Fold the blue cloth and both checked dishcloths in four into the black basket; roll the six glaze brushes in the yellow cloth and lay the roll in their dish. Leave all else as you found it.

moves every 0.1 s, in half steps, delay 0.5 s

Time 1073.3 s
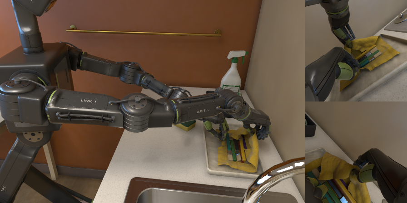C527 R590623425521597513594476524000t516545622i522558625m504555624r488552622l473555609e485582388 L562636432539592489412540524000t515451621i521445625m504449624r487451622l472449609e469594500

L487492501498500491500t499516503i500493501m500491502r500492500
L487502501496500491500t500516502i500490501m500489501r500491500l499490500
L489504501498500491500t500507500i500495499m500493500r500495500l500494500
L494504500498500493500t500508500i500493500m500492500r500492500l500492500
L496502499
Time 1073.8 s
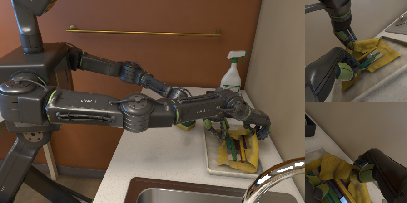C527 R590623425521597513594476524000t516545622i522558625m504555624r488552622l473555609e485582388 L562634432541590489413543524000t515454621i522444625m504447624r487445622l472443610e469594500

L498500501499500498500i500497500
Lt501501501
hold
Li499500500
hold
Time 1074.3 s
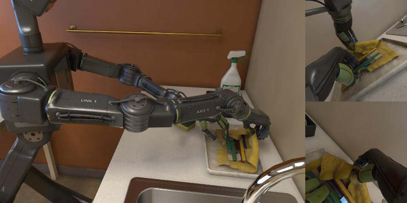C527 R590623425521597513594476524000t516545622i522558625m504555624r488552622l473555609e485582388 L560635432547587487416549523027t515474624i522432626m504433625r487432622l472430609e468598503

hold
L498498501
hold
L498498500
hold
L498498501
hold
L500502500499500496500t500498500i500502500m500502500r500502500l500502500
L505506497498500491500
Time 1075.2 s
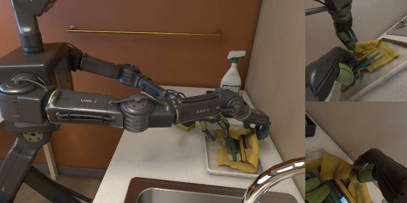C527 R590623425521597513594476524000t516545622i522558625m504555624r488552622l473555609e485582388 L561635432548587486417550523031t515476625i521430626m504431626r487430622l472428609e468598503

L507510496497500489500t500496499i500503499r500503500l500503500
L508512494497500487500t500490498i500505499m501503499
L507512496497500487500t500497499i500502499m500501499r500503500l500503500
L509508496495500486500t500494498i500503499m500502499e494514482
L508508500495500486500t500502500i500499500m500500501r500503500l500503500e498508485
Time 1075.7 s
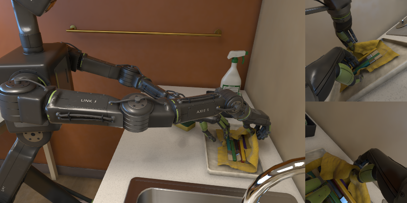C527 R590623425521597513594476524000t516545622i522558625m504555624r488552622l473555609e485582388 L561636431550585486418552523029t515475625i521431626m504432626r487431622l472429609e468599503

L506504501497500489500t500496499i500502500m500501500r500504500l500504500e497506487
L502502500498500491500t500501501i500501501m500504500r500502500l500502500
L500500500500500494500i500502501l500501500e501500490
L500500502499500496500t500503501i500499500m501500500r500502500l500502500e504496493
Lt500495499i500503499m500501500r500504500l500504500
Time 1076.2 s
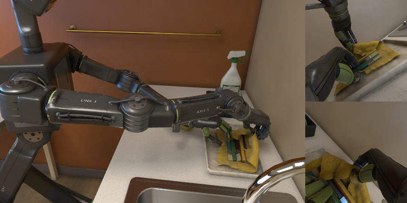C527 R590623425521597513594476524000t516545622i522558625m504555624r488552622l473555609e485581388 L565639429560579483424562521018t515468623i521436624m504434625r487435622l472433609e466604499

Lt501488497i500506498m500503499
Lt501486496i500508498m500504499
Lt501490497m500504499r500501500l500501500
Lt499511503i500496502m500498501r500496500l500496500
Lt498515504i500494502
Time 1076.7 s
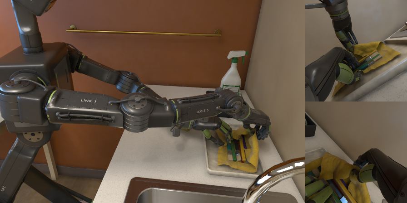C527 R590623425521597513594476524000t516545622i522558625m504555624r488552622l473555609e485582388 L566640429565574482429567520016t515468623i521437625m504437625r487439622l472437609e465605497

Lt499512504
Lt500504501
Lt500502501
L498498501500500502500
L498498500501500504500t500503501
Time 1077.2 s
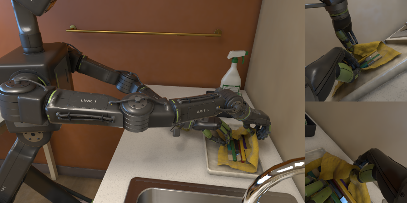C527 R590623425521597513594476524000t516545622i522558625m504555624r488552622l473555609e485581388 L566640429564574482428567520006t516461622i521441624m504440625r487439622l472437609e465605497

L500498500500500506500t500501500r500506500l500506500
L498500500502500509500t501495499i500503500m500501500
L498502501502500509500t501490497i500505499m500503499
L498502501502500509500t502486495i500508497m500504498
L495498503502500509500t501492497i500504498m500503499r500501500l500501500
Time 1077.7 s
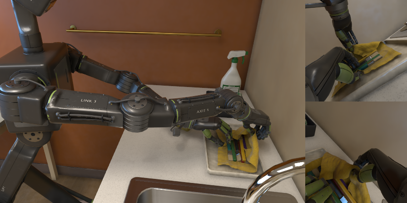C527 R590623425521597513594476524000t516545622i522558625m504555624r488552622l473555609e485581388 L566640429564575482428566520014t515467624i521438625m504438625r487437622l472435609e466605497

L493498502502500507500t501492497i500504498m500503499
Li500504499
hold
Lt500499500i500502500m500501500
Lt500503501i500500501m500500501r500501500l500501500
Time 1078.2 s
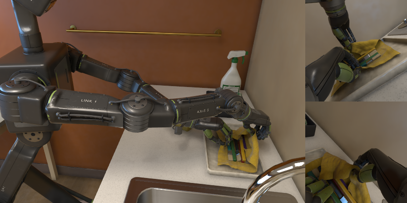C527 R590623425521597513594476524000t516545622i522558625m504555624r488552622l473555609e485581388 L566641429557580484423560521000t516457621i521443624m504441624r487443622l472441609e467602497

Li500501500
Lt500501501l500501500
Lr500501500
hold
Lt500499500m500501500l500501500
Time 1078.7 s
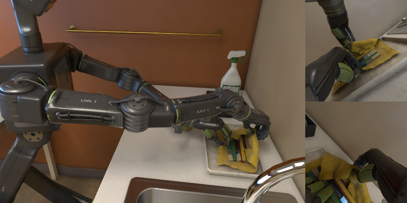C527 R590623425521597513594476524000t516545622i522558625m504555624r488552622l473555609e485581388 L566641429556582484421558522000t516457621i521442624m504442624r487444622l472442609e467601497

Li500501500
Lr500501500
Lt500499500
Lm500501500l500501500
L495500503501500502500
